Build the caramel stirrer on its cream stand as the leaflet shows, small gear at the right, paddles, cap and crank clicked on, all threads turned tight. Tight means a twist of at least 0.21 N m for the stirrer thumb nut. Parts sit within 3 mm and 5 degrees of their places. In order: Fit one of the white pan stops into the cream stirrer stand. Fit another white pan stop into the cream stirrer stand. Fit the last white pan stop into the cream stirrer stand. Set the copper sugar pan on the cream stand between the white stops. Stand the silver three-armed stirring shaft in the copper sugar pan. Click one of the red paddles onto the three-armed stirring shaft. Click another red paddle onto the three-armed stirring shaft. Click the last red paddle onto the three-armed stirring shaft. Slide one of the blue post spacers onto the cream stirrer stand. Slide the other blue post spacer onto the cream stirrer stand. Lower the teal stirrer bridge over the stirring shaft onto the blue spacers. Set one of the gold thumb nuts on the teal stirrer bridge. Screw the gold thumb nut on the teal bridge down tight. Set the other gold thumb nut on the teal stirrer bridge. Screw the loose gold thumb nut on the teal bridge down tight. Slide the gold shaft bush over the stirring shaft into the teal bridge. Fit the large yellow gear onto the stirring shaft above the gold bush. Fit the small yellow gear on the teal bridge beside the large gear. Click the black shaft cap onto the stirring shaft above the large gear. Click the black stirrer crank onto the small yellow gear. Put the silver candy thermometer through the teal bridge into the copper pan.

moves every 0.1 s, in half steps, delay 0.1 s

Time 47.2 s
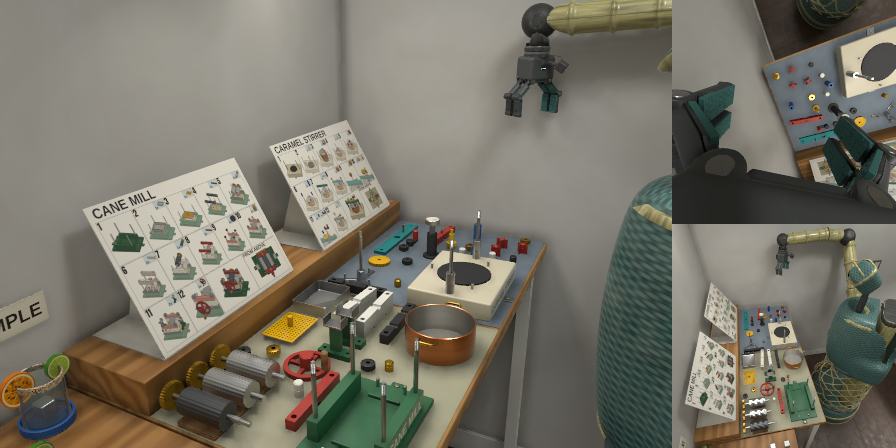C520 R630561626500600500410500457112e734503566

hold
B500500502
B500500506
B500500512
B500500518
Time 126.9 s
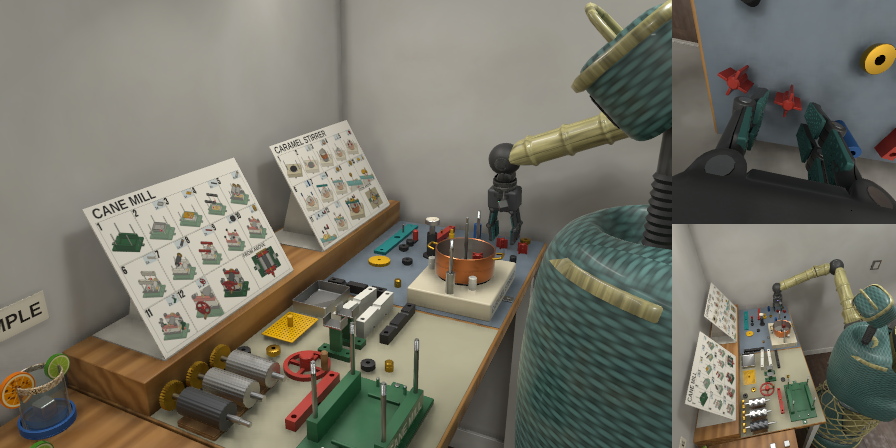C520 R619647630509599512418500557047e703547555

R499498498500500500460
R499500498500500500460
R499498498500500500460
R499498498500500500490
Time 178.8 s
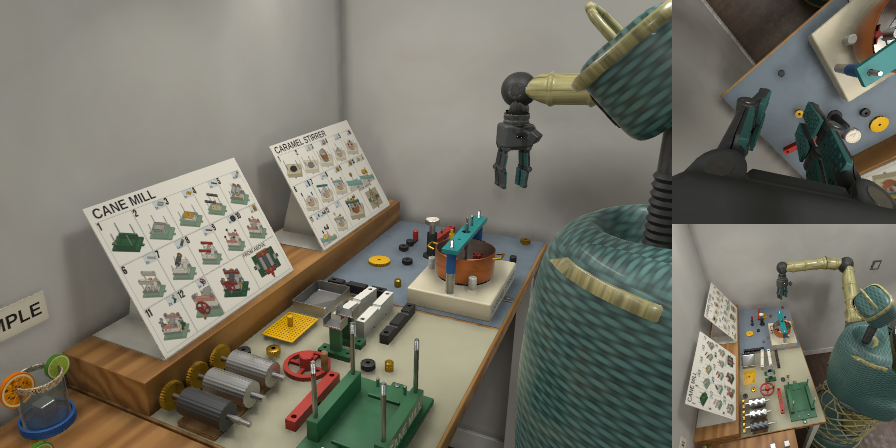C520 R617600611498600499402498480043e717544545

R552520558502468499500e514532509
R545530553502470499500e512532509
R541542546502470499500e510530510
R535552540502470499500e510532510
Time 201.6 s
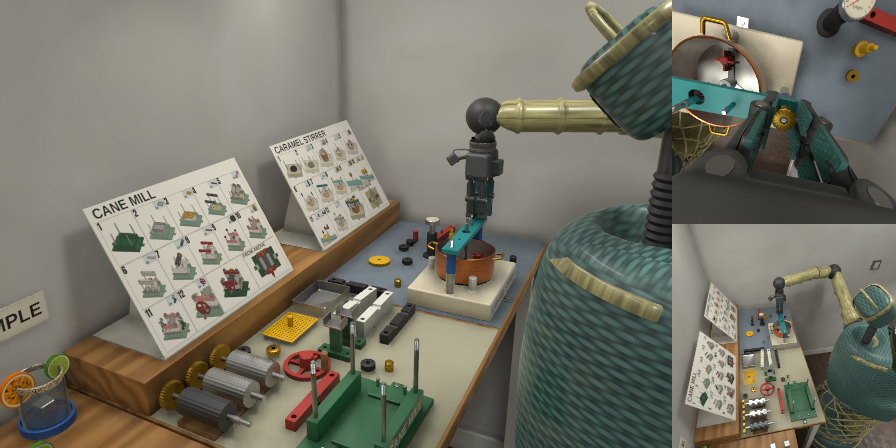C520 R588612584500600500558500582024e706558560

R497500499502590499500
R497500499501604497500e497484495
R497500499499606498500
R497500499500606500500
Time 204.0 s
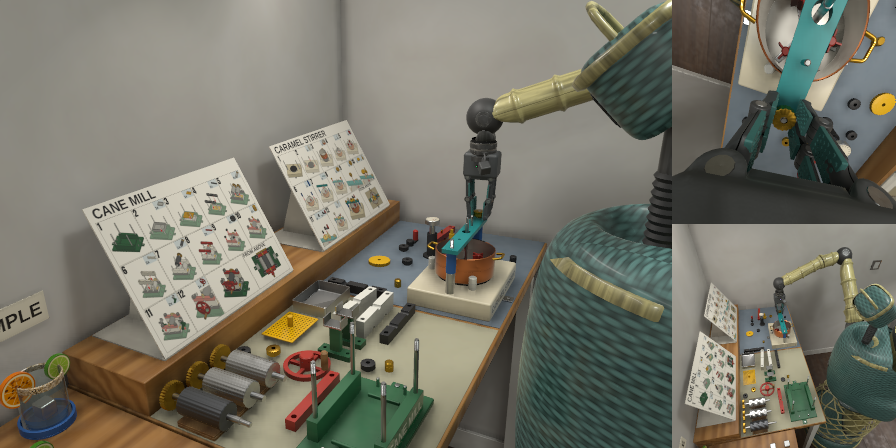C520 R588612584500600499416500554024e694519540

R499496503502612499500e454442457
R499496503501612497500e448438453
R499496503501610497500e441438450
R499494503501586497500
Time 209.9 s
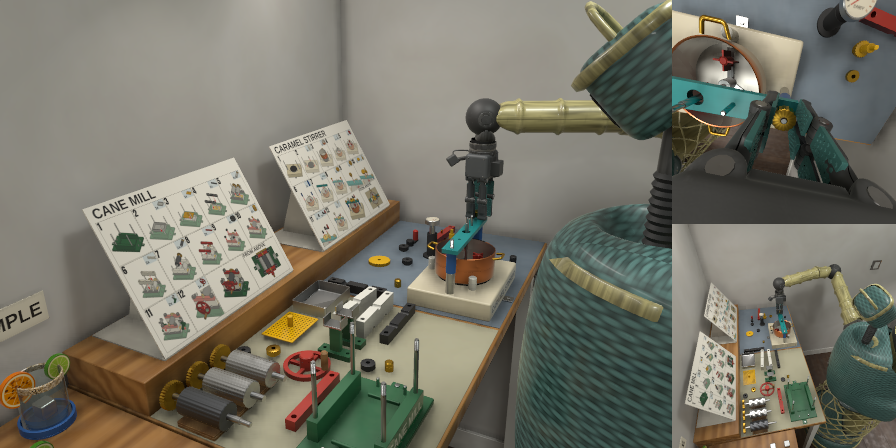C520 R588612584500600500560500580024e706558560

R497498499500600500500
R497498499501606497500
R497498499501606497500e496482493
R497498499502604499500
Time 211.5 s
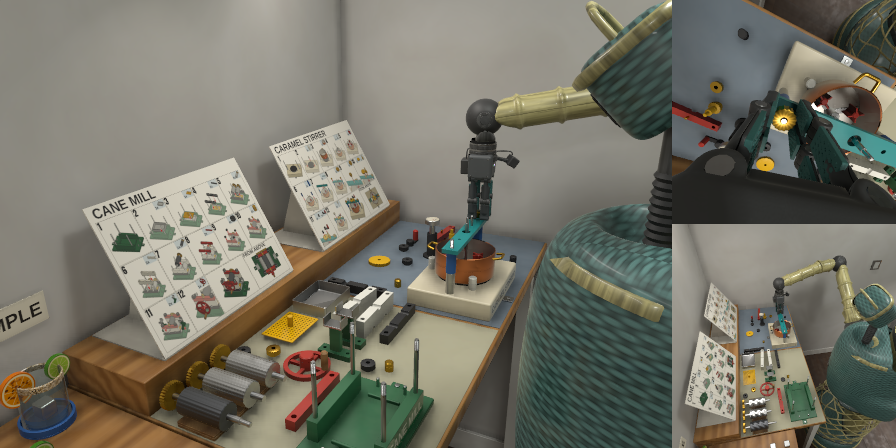C520 R588612584500600500444500417024e702536550

R496498502502610499500e486458478
R496496502502610499500
R496496502502610499500e480454475
R496496502502612499500
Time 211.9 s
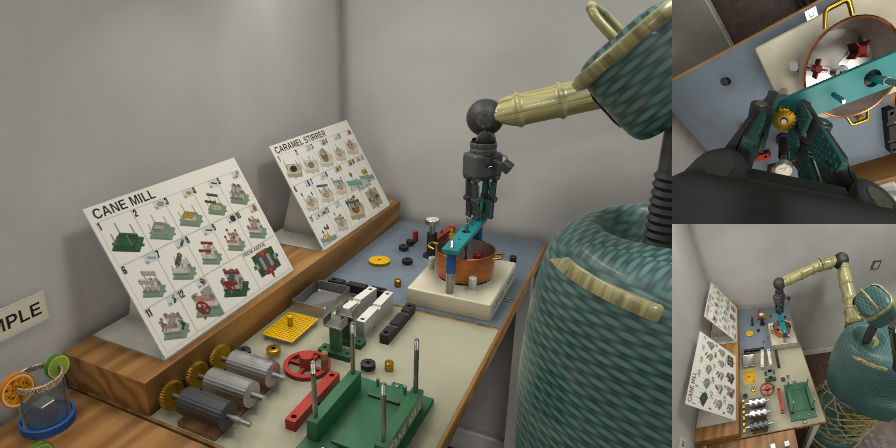C520 R588612584499600499401499484024e698527545

R497496504501612497500e471448468
R497496504501610497500
R499496503502610499500e464444463
R499496503502610499500e460442460
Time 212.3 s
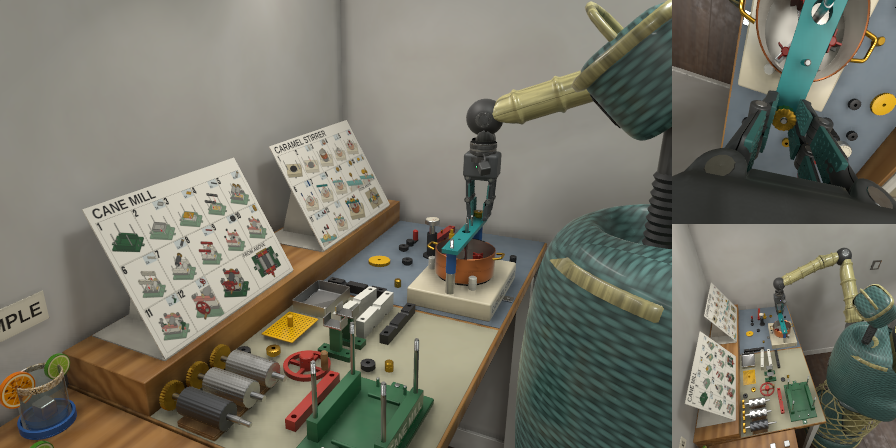C520 R588613584499600499416500554024e694519540

R499496503501612497500e451438456
R499494503501612497500e445438453
R499494503501604497500
R499494503501564497500e461462469
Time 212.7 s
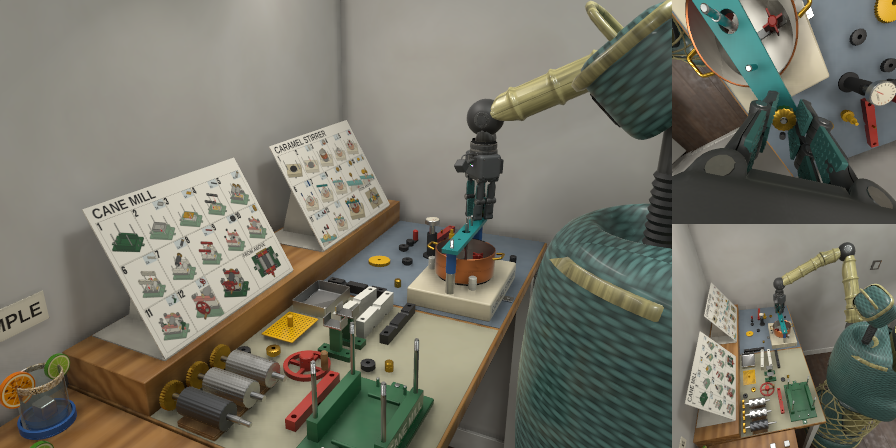C520 R588613584499600499492501600024e681504528

R499494503501524497500
hold
hold
R499500498
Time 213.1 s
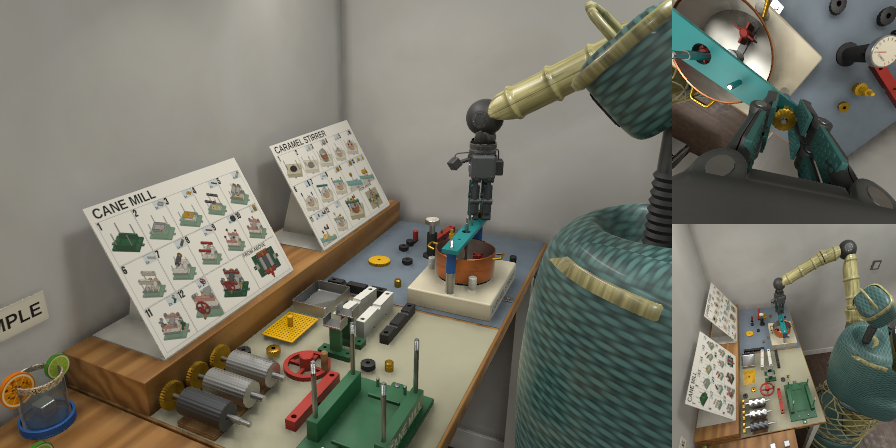C520 R588613584500600499512501599024e679502527

hold
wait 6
R499500498500500500513
hold
hold
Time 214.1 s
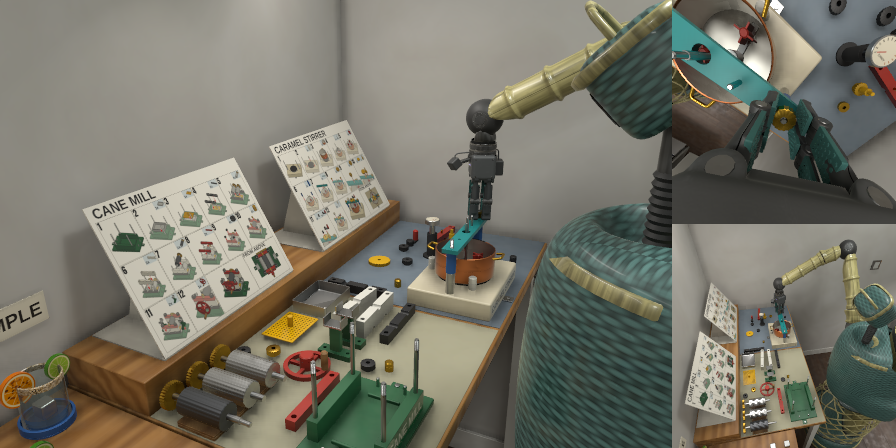C520 R588613583500600499512501599036e679502527

hold
hold
R501498502500470500500
R499496503500426500500e540540533
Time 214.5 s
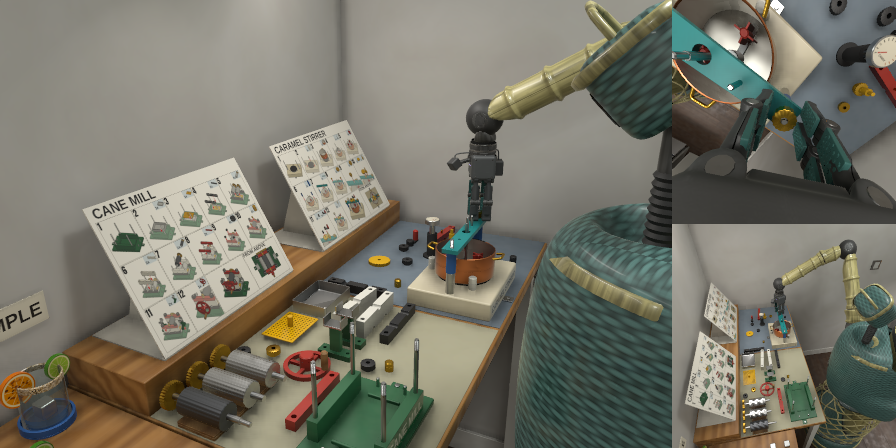C520 R588613584500600500503500600037e680503528

R499496503500400500500e554556546
R501500502500392500500
R499500498500390500500e546558543
R498500496498390501500
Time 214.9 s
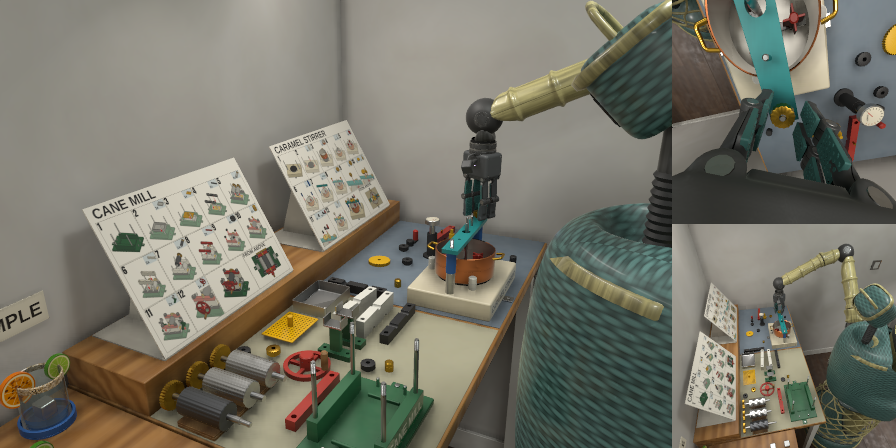C520 R588612584500600500431500572037e691515537

R500500500498390501500e536558537
R500502500500390500500
R497500499500390500500e527552533
R496498497498392501500
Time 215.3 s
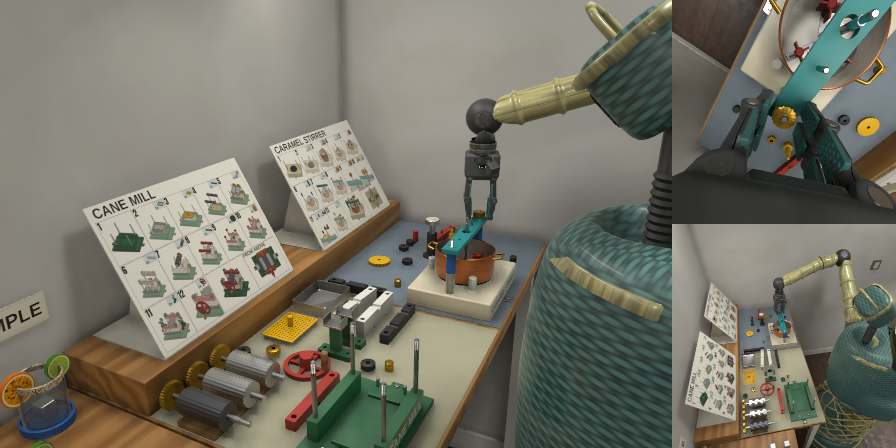C520 R588612584500600500400500508037e696524543

R500502500498392501500e519546526
R500502500500392500500
R499500498500392500500e514542522
R498500496498394501500
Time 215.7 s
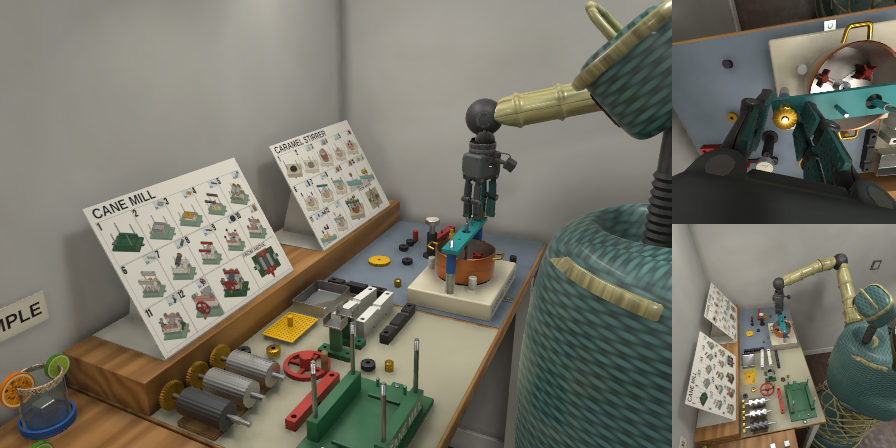C520 R588612584500600500426500432037e701534549

R499500498498396501500
R500500500501396502500e510534518
R499500498501396502500
R499500498498396501500
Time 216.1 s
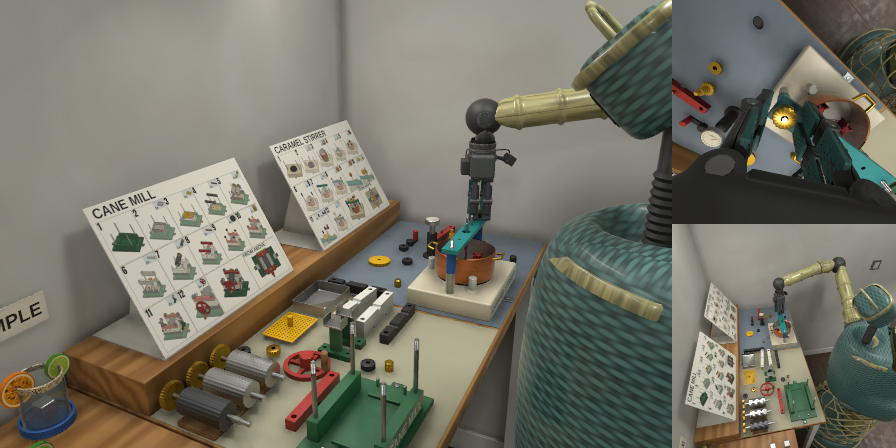C520 R588612584500600500506500400037e704543554

R497500499498396501500e503528514
R497500499500396500500
R500500500500396500500e505528513
R499498498501396502500
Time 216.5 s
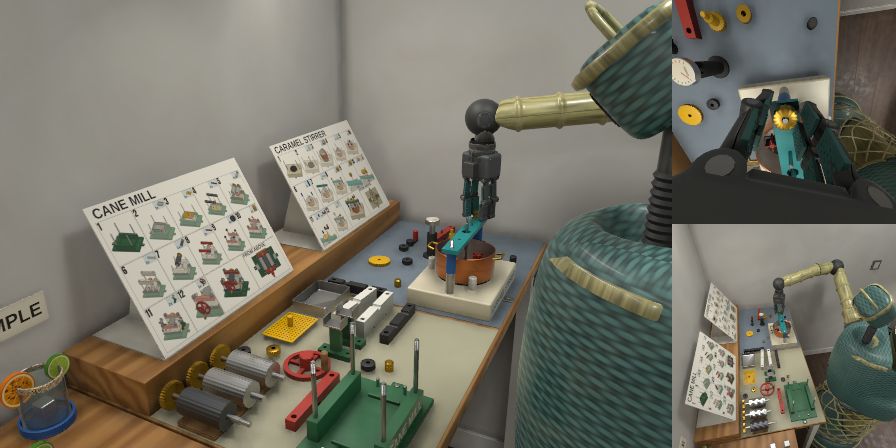C520 R588612584500600500575500434037e704549556

R499500498499394503500
R499500498498396501500e503524510
R499500498500396500500
R500500500500396500500
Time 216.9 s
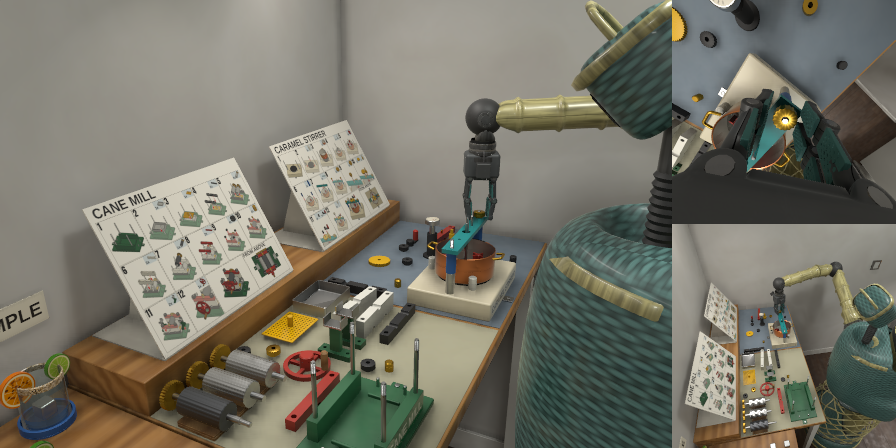C520 R588612584500600500600500497037e705553558

R499498498500396500500e503520510
R499500498499396503500
R500502500498398501500
R500500500500432500500
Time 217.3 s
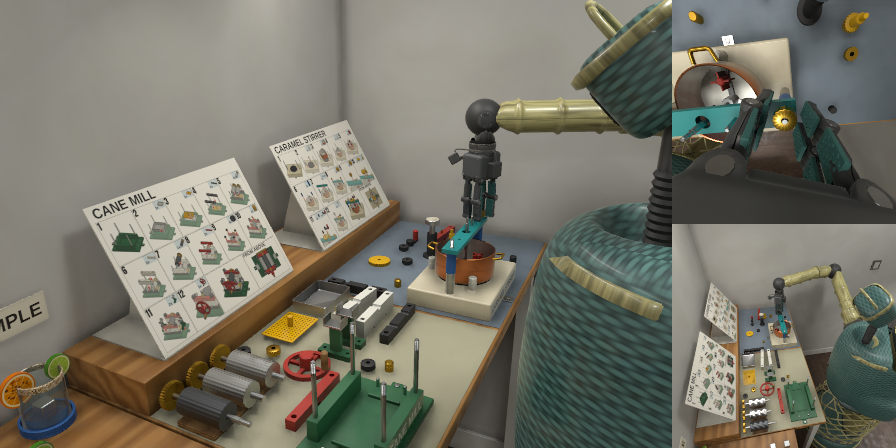C520 R588612584500600500572501569037e706557560

R497498499500474500500
hold
R499500498500500500463
hold
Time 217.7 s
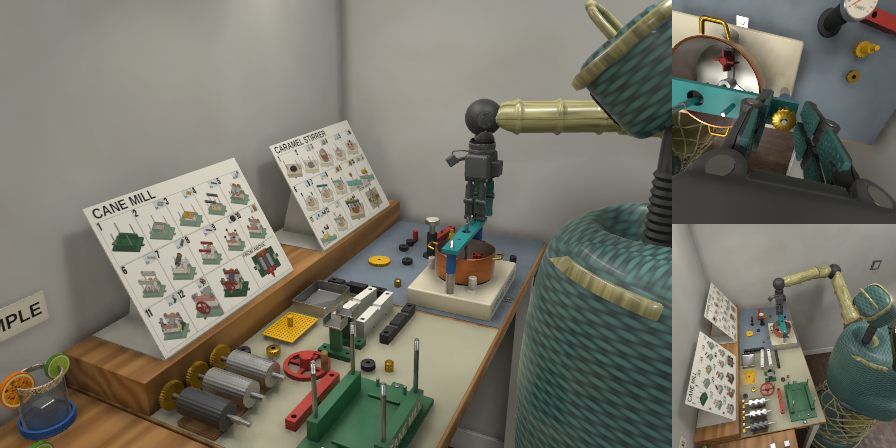C520 R588612584500600500556500583035e705558560

hold
hold
R497498499500502500500
R497498499500536500500e500500500
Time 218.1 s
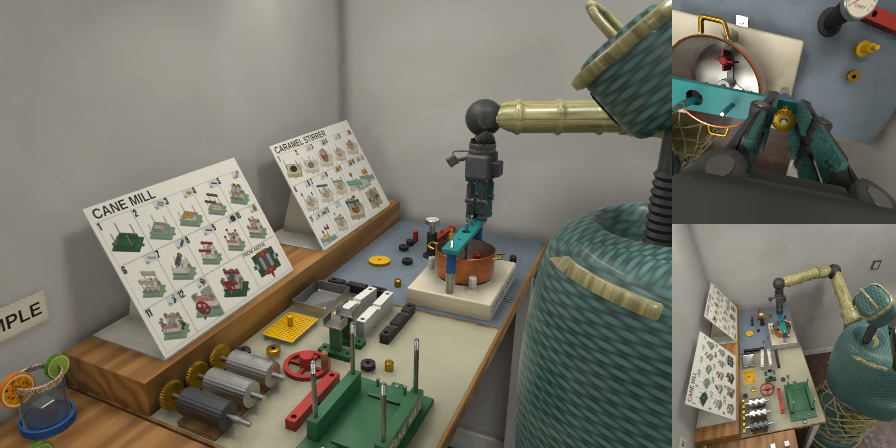C520 R588612584500600500557500582024e705558560

R497498499502576499500
R497498499502598499500
R497498499502604499500e498482492
R497498499501606497500
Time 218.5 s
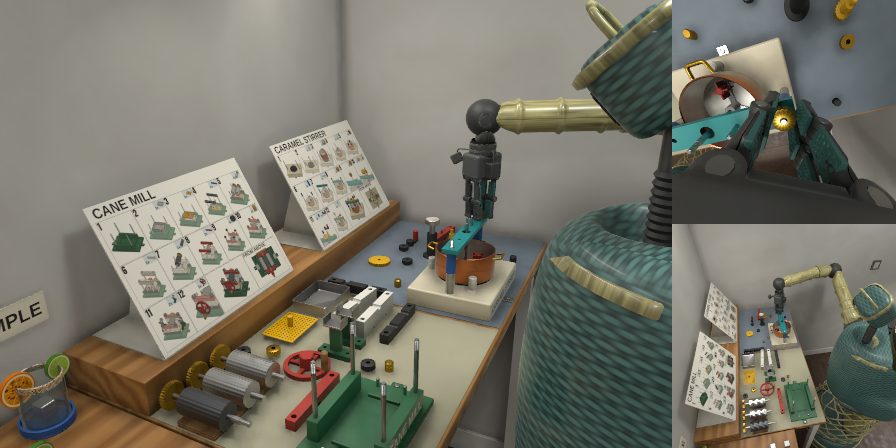C520 R588612584499600500595501531024e706555559

R497498499501606497500e496480493
R497498499501606497500
R497498499501606497500
R497498499501606497500e493474490
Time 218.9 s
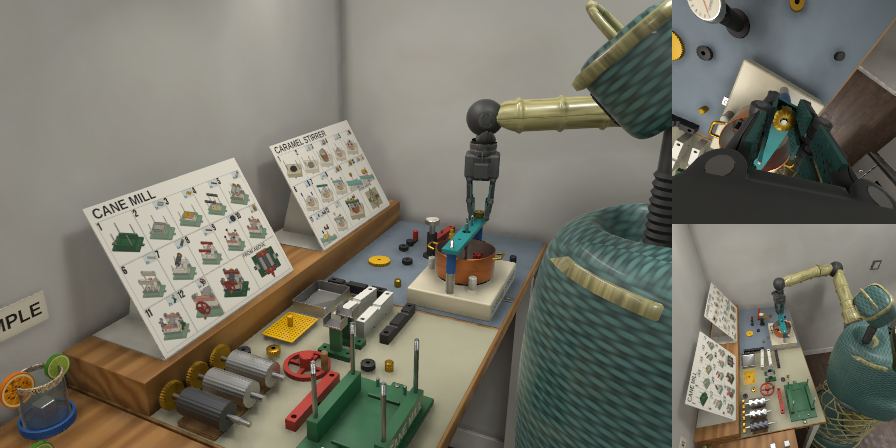C520 R588612584499600500593501463024e705552558

R497498499501604497500
R497498499499604498500e493474490
R496498500499606498500
R496498500499606498500e490472490
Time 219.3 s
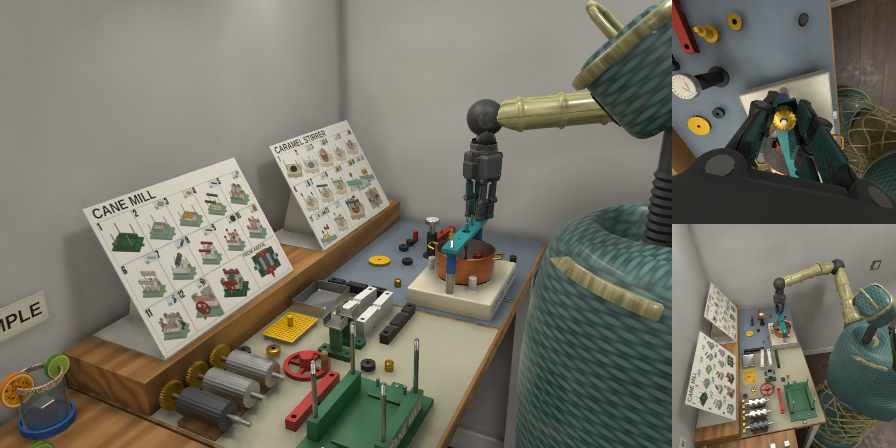C520 R588613584499600500531500405024e704545554

R496498500499606498500
R496498500499606498500e491470487
R496498500499606498500
R496498502499606498500e487468484
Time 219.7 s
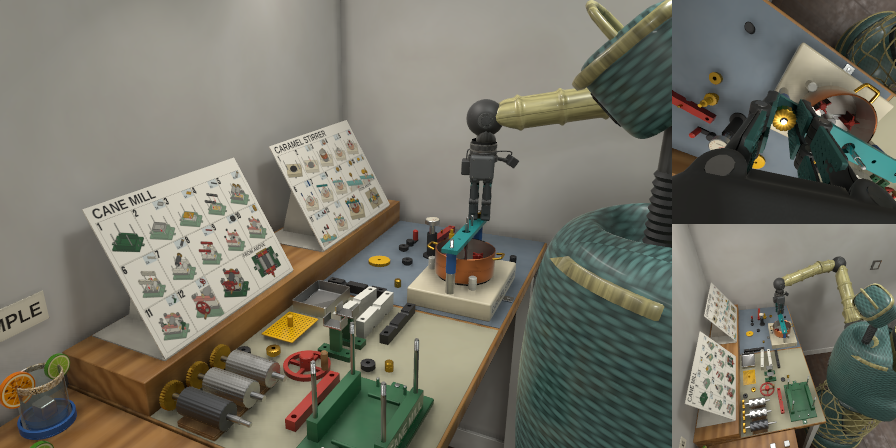C520 R588613584500600500464500407024e703541552

R496498502500604500500
R496498502500604500500e485462481
R496498502500604500500e485460481
R496498502500588500500
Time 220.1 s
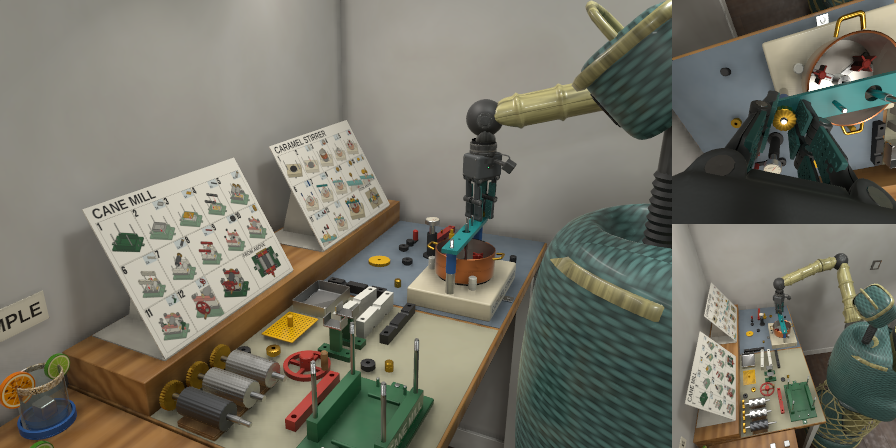C520 R588613584500600500405500468024e700531547

R496498502500568500500e487474484
R496498502500540500500
R496498502500516500500
hold
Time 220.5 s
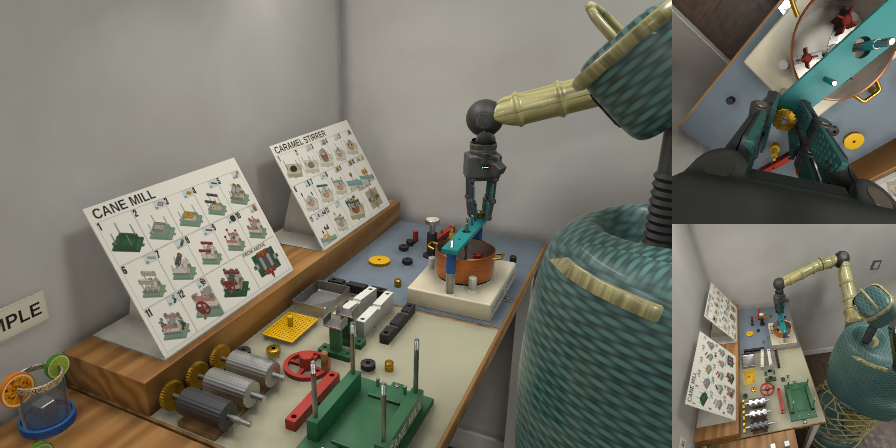C520 R588613584500600500400500499024e698528545

hold
R497498504500534500500e493486492
R497498504502566499500
R497496504502570499500e486470483
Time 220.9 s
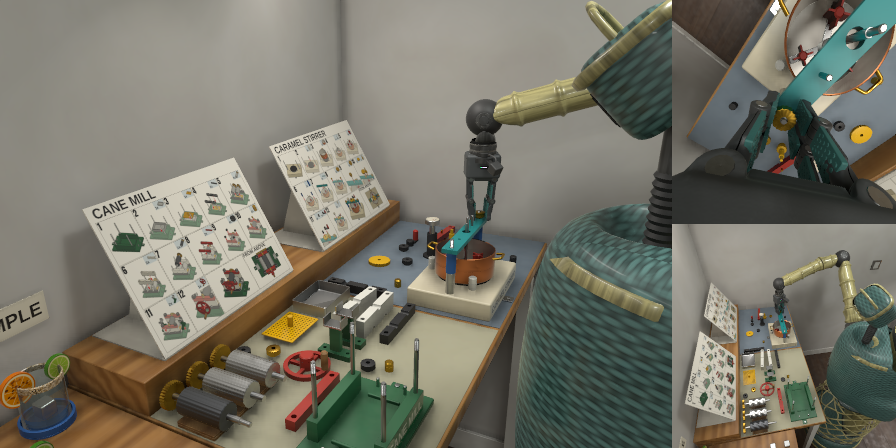C520 R588613584500600500402500522024e696524543

R497496504500558500500
R498500501500486500500
hold
R499500498500484500500
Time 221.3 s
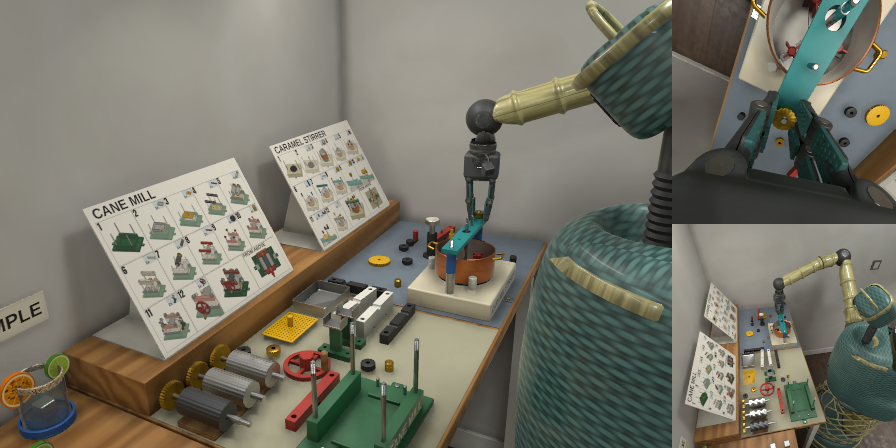C520 R588613584500600500404500528024e696523543

hold
hold
R497500499500516500500
R498498501500532500500
R498498501500528500500
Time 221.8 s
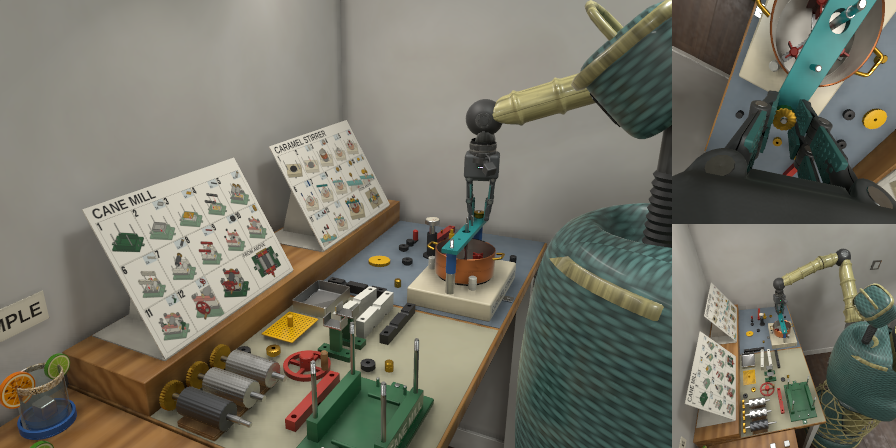C520 R588613584500600500406500534024e695522542

hold
hold
R498498501500506500513
hold
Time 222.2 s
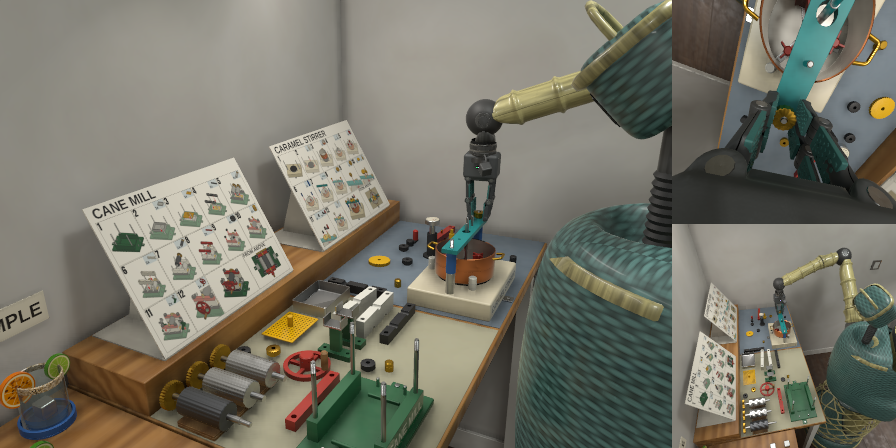C520 R588613584500600500409500541024e695521541

R499500498
hold
R500496500e503504501
R499478498e505500497
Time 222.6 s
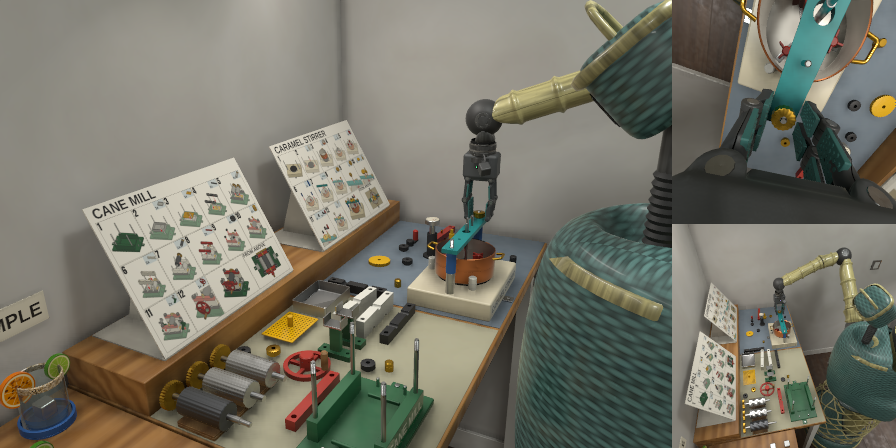C520 R588613584500600500410500543037e695521541

R496460497500498500506e503492489
R484450488500494500500e493484488
R470452478500490500500e482482492
R449462464502484499500e466478496
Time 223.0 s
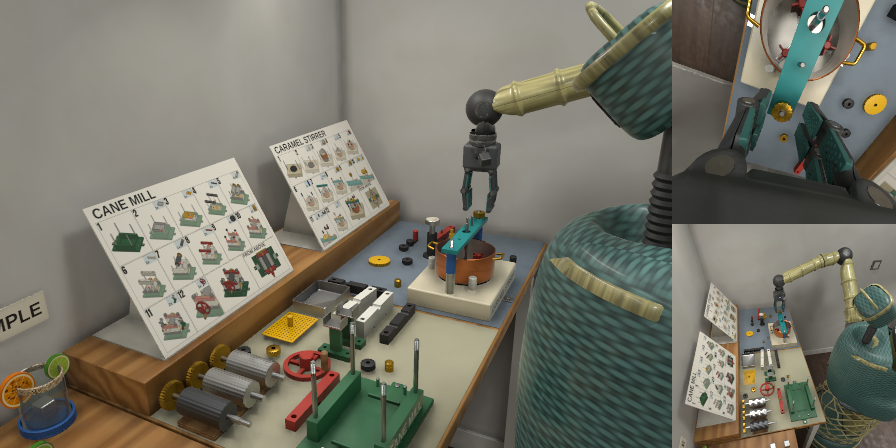C520 R586604582500600500409500541043e694518539

R431472448500478500500e450476500
R419480439500476500500e440476503
R415488435500476500500e432476505
R413496436500474500500e428480505
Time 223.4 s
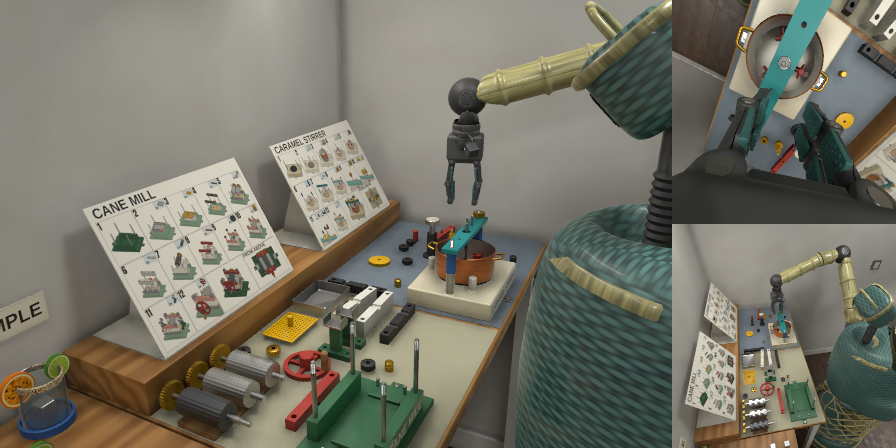C520 R571599571500600500403500525043e681512539

R414498437498474501500e428484505
R413500436498474501500e426486506
R413500436499474503500e423488505
R412502434499474503500e421490502
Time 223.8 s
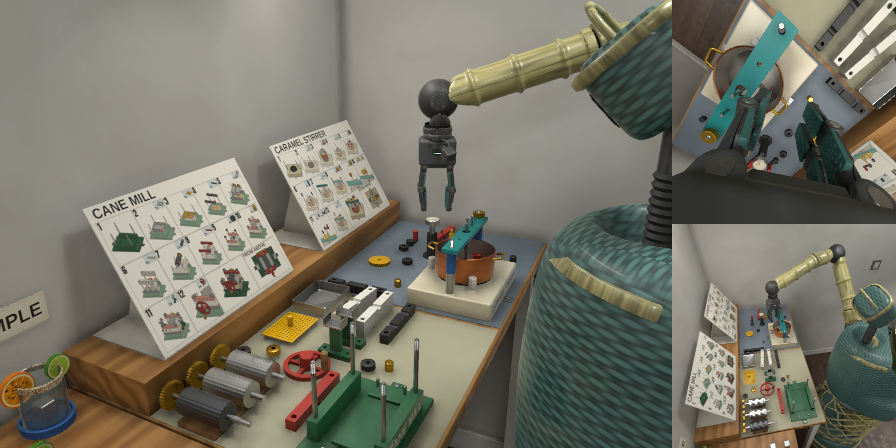C520 R554598559501600500400501509043e668509540

R413500436498474501500e420492500
R413500436500474500500e419494501
R413500436501474502500e418496499
R413500436499474503500e417498495
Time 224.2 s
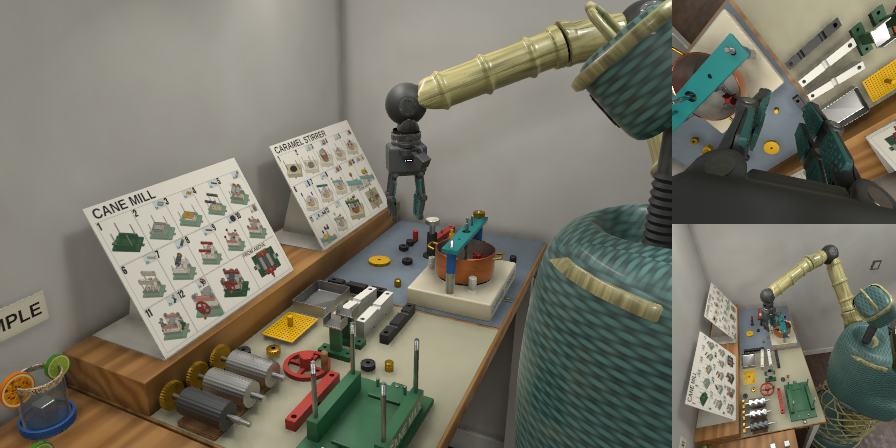C520 R533598543501600500401501486043e645507539

R414500437498476501500e417500493
R416500436498476501500e416504491
R413500436499474503500e416506491
R413500436501474502500e414508488
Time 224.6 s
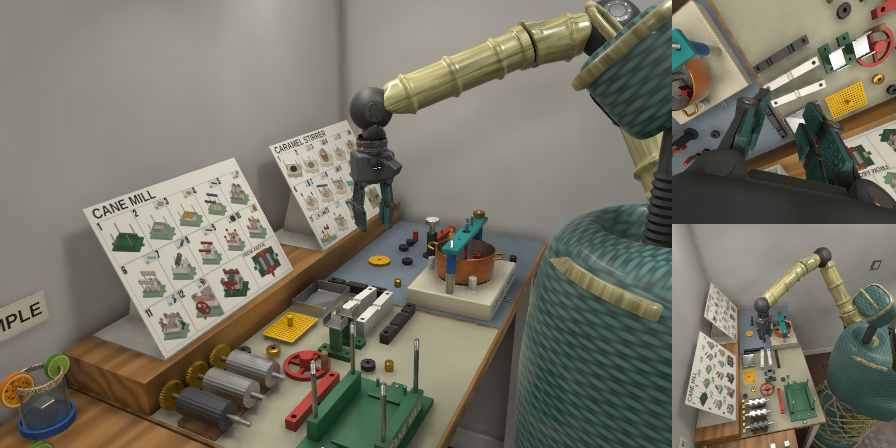C520 R514598529501600500405501468043e626507537

R415500435500474500500e415510485
R415500435498474501500e415514482
R416502436499474503500e417516481
R421506443499476503500e422516481
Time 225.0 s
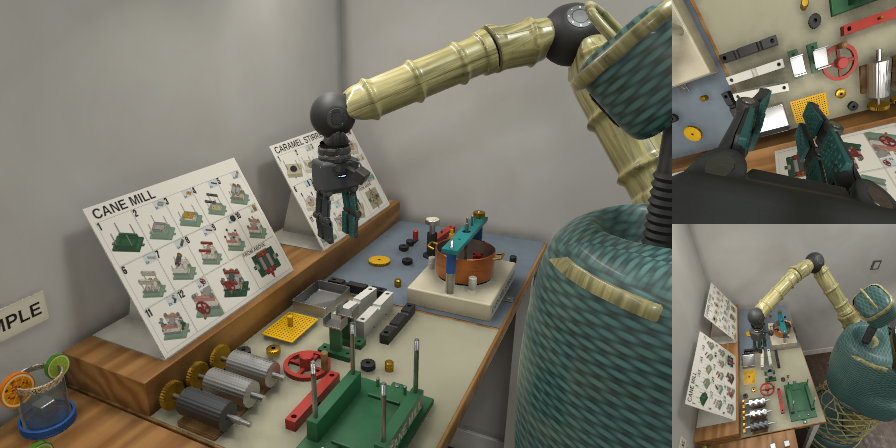C520 R495598515501600500414501450043e607510533

R429510448501480502500e429518482
R439520454501482502500
R445530457498482501500
R451542465498482501500
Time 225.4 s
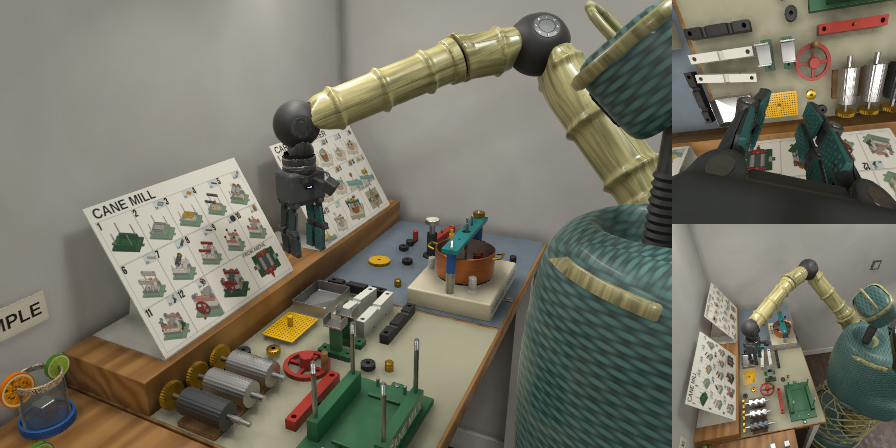C520 R482601505501600500422501438043e595513530

R456550469501482502500e448532496
R464562472501480502500e451538502
R468570474500480500500e452540503
R473582480500480500500e455542506
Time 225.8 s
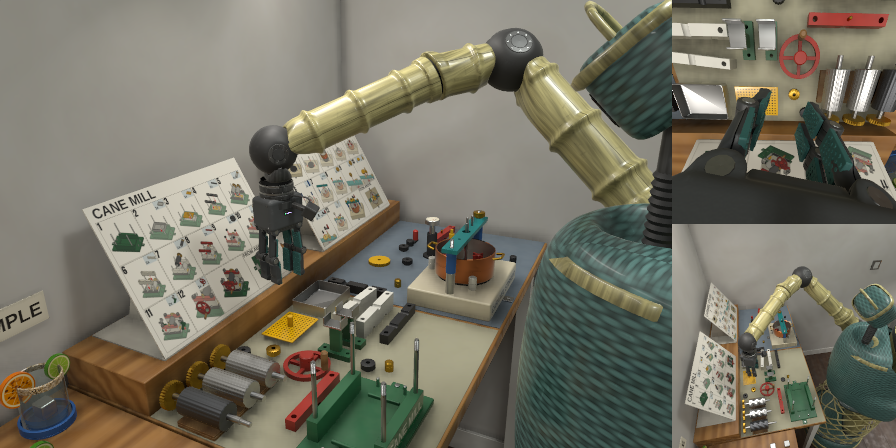C520 R471614497501600500433501426043e580522529

R480592484501478502500e457546509
R487596489499476503500
R493592495498478501500
R496576497500486500500e475536509
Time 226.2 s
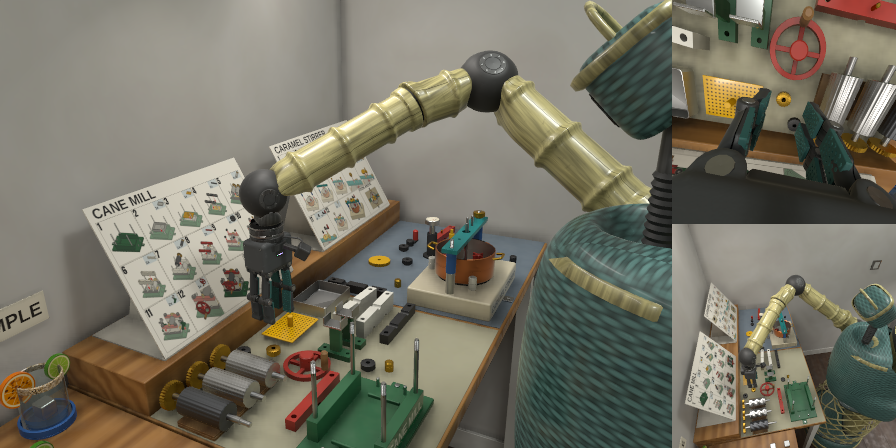C520 R467634494500600500446500416043e572532531

R498554496e483526507
R500528500
hold
hold
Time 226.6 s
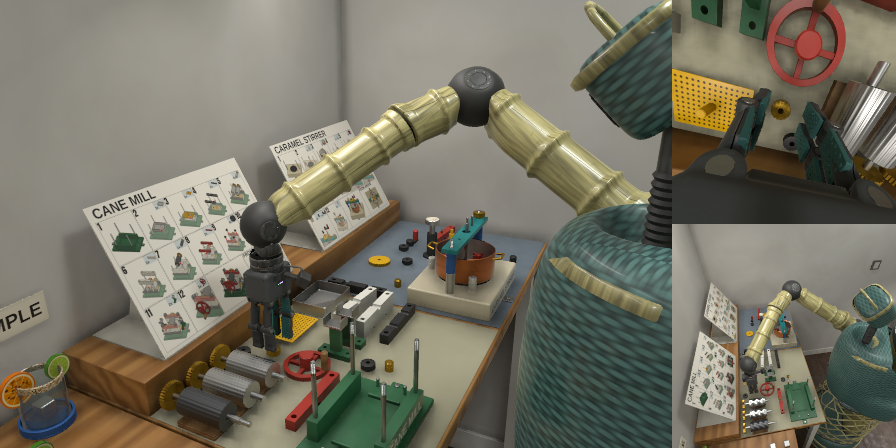C520 R467644494500600500450500414043e569536532

hold
R499512503
R497528506500502500500
R497534506
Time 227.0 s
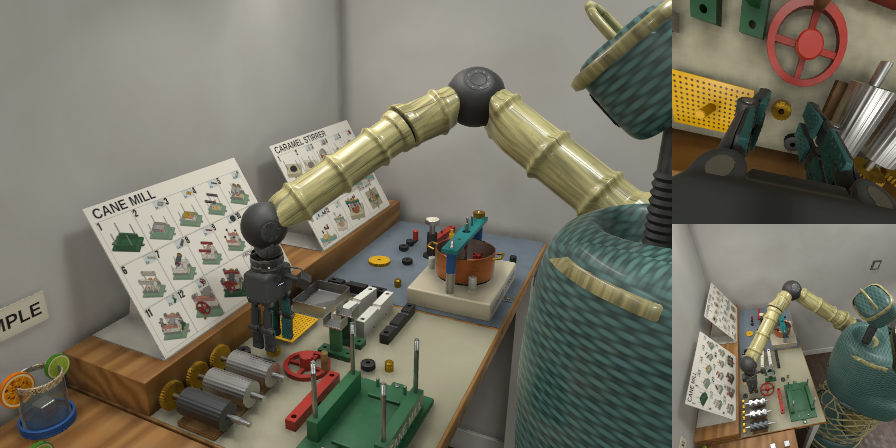C520 R467645494500600500449500414043e568537532

R499528503
R500514500
R500504500
hold
